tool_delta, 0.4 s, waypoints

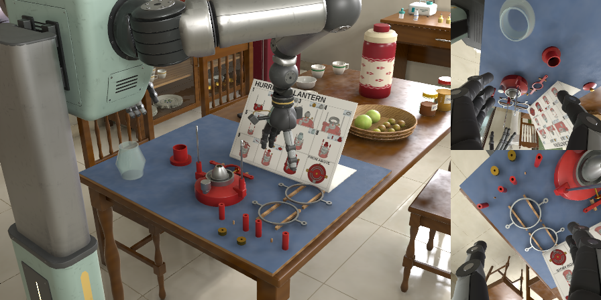R 141 639 1265, 0 100 0, -32 0 95, 126, tips 0 -76 145, 23 74 146, 0 74 147, -23 103 129. L -278 594 1555, 35 93 -13, 35 0 94, 104, tips 0 62 145, 23 -60 146, 0 -60 146, -23 -60 146. Base. Camera 863, -1 44 90, 100 3 0

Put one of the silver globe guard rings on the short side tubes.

R500499660500500500500t500500500i500500500m500500500r500500500 L501501500500500500501t500501500i500500500m500500500r500500500 B500500500
